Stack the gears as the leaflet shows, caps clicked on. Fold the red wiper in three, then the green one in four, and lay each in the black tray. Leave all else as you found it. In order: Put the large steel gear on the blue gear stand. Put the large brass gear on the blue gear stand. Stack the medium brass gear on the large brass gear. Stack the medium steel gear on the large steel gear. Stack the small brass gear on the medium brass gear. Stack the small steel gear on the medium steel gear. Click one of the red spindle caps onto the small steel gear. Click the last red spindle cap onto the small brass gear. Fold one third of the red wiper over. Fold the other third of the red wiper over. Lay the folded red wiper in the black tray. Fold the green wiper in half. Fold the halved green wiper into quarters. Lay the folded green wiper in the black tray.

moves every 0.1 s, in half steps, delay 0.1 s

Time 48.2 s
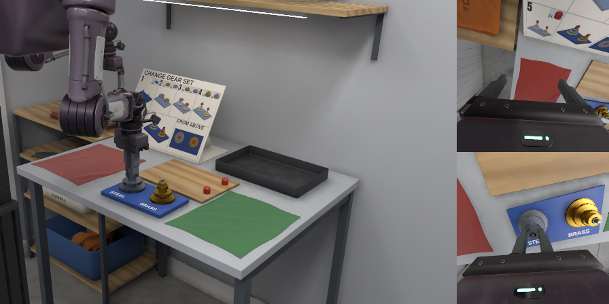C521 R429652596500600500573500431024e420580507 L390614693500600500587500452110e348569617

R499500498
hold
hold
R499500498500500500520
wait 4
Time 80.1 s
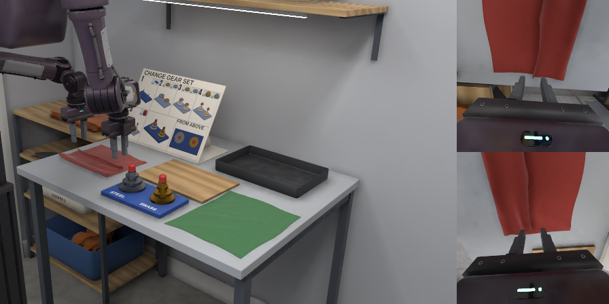C521 R414656646500600500561500579032e421581562 L369656681500600500439500421032e305575638

R554494576 L553494575500498500500
R545494563 L544492559
R531494540 L528492539
R515494520 L515494518
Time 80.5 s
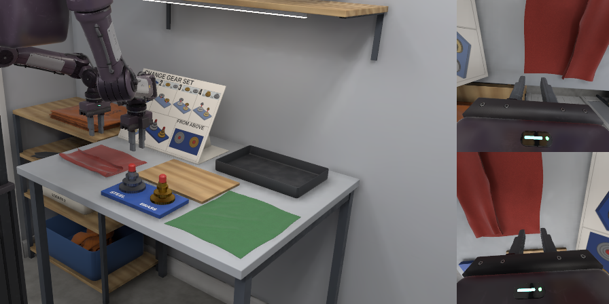C521 R424656660500600500560500580032e424577576 L379656695500600500440500420032e317570647

R506496506 L506496504
hold
R501500496500500500500
hold
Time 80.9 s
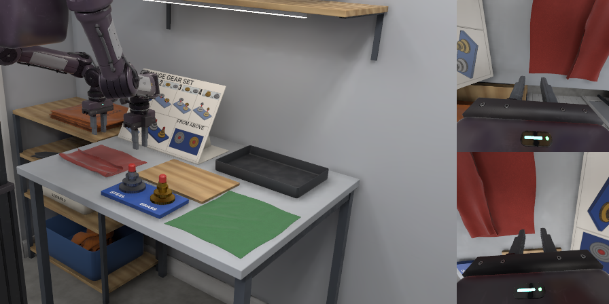C521 R425655661500600500560500580032e425576577 L380656695500600500440500420032e318570648

R502506495 L501506497
R502520489500502500500 L504520492500502500500
R504534482 L506534487
R507546477500504500500 L508544487500504500500
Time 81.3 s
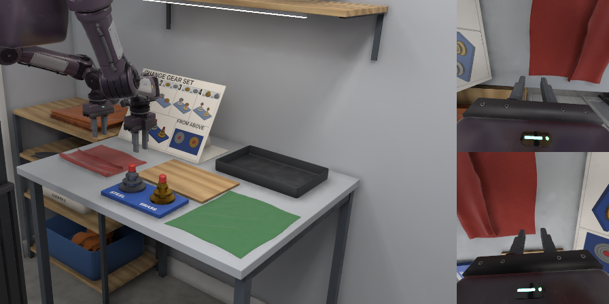C521 R425660659500600500561500579032e426576576 L381660694500600500439500421032e319569648

R506546481 L507544489
R503534490 L504534492
R501518497 L499518496
R499506498 L497506499
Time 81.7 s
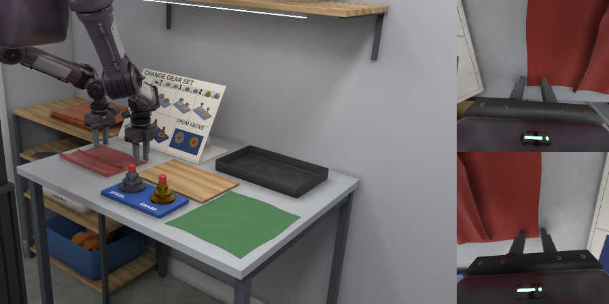C521 R426668657500600500562500578032e427576577 L382668693500600500438500422032e323569648

hold
hold
hold
R495500491500500500468 L495500491501500502468
R491500486 L488500485
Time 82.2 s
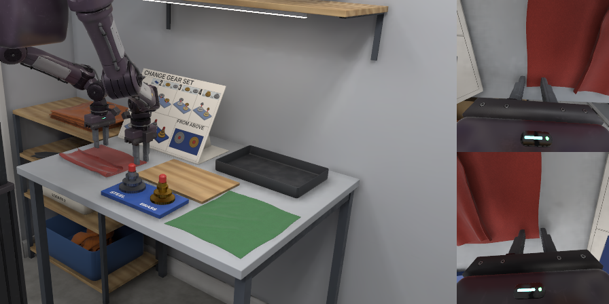C521 R426668657500600500562500578032e427576576 L382668693500600500438500422032e323569648

R490500484 L488500483
R488500483 L488500485
R492500488 L492500488
R498500494 L495500493
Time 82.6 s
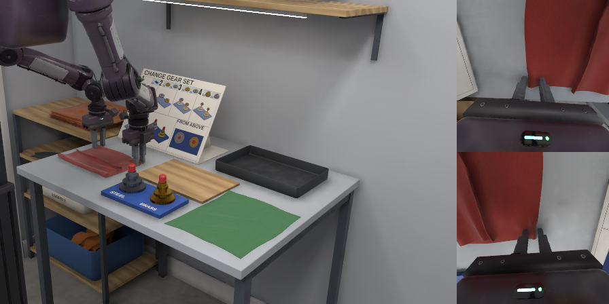C521 R424668654500600500562500578012e426577574 L380668691499600500438500422018e320570647

R499502496
hold
hold
R498488494 L496486495
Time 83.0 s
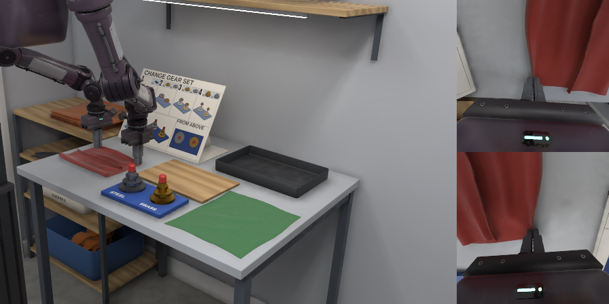C521 R424668654500600500562500578002e426577573 L379668690500600500438500422002e319570646

R495472491 L492470490
R485452482 L484452478
R476440468 L475440464
R466446452 L464446451
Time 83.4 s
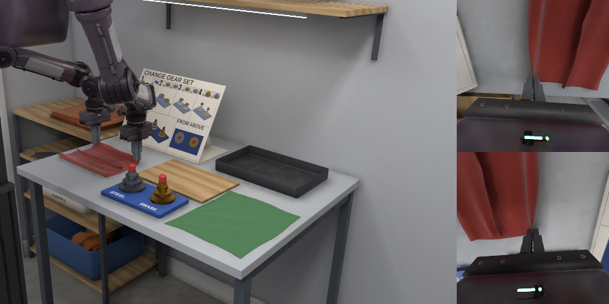C521 R421661652500600500562500578002e424580566 L377661687500600500438500422002e311573643

R457462443 L456462441e455520454
R451486439 L450486437500500500500e449516452
R452510441 L451510439e446508460
R461536448 L458536447
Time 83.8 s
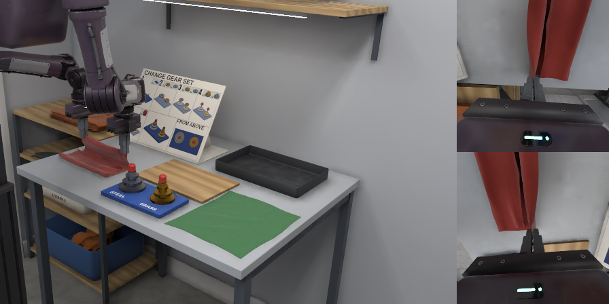C521 R413654641500600500562500578002e420582556 L368654676500600501438501422002e303576635

R472552461 L468552458
R483548476 L483548474
R492532490 L492534488
R496516495 L496516495
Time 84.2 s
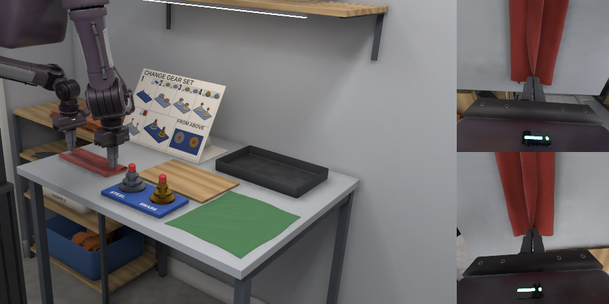C521 R406664632500600499562500578002e423581551 L361663667500600500438500422002e294576631

R499504496 L499504496
hold
hold
R501500497502500499533 L501498497500500500533
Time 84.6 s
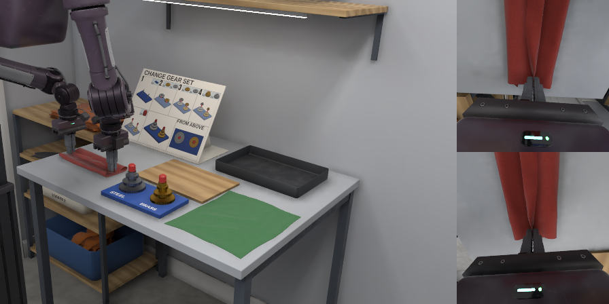C521 R406666632500600500562500578002e424581551 L361666667500600500438500422002e293575631

hold
hold
R500498500
L499498498
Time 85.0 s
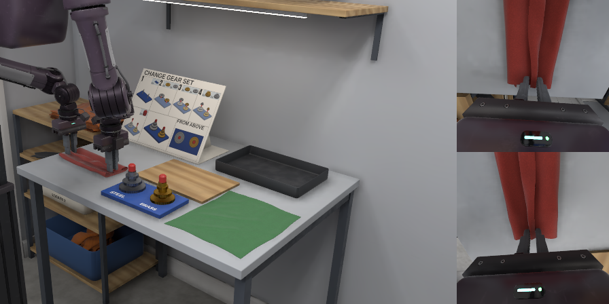C521 R406666632500600500562500578018e425581551 L361666667500600500438500422023e293575631

hold
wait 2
R499498498
R499496498 L499496498
R499494498 L499492498
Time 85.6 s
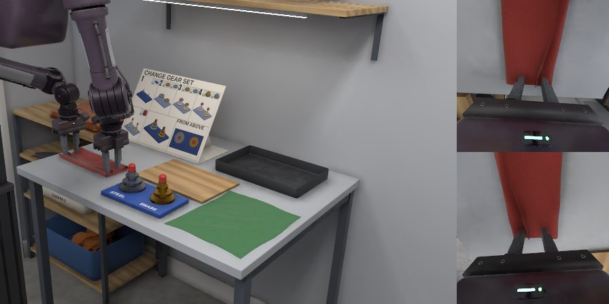C521 R406666632500600500562500578035e424581551 L361666667500600500438500422035e293575631

R501484497 L499482498
R501472496500504500500 L501472497500496500500
R499462496499522503500 L501464497500480500500
R499462498499540503500 L501460497497462499500
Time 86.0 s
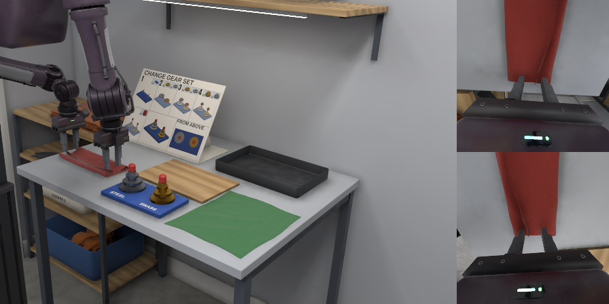C521 R406662632500600500563499578035e423581550 L361662667500600500439500421035e293576630

R499474498501548502500 L499474498497452499500
R501490497501552502500 L500490500498448501500
R504498499499554503500 L501496502498446501500
R502498499499554503500 L501498502498446501500
